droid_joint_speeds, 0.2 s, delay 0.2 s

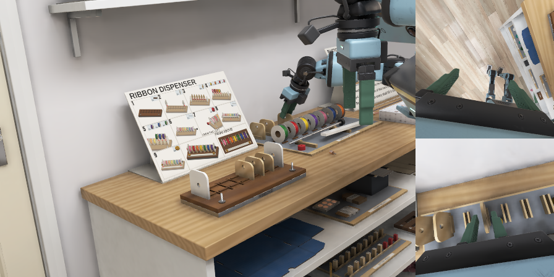R joints 141 99 -102 88 -109 70 35, 431 -743 66, 36 -34 -87, -69 -72 0, 28. L joints 18 132 48 108 137 -98 45, 393 284 319, 0 0 -100, 0 -100 0, 110. Torso joints 304. Base. Camera 581 1113 523, 8 -96 -28, -99 -6 -8

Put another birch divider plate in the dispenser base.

[-0.01, 0.00, -0.01, 0.00, 0.00, -0.02, 0.01, 0.74, 0.00, 0.00, 0.00, 0.00, 0.00, 0.00, 0.00, 0.00, 0.000, 0.000, 0.000, 0.00]
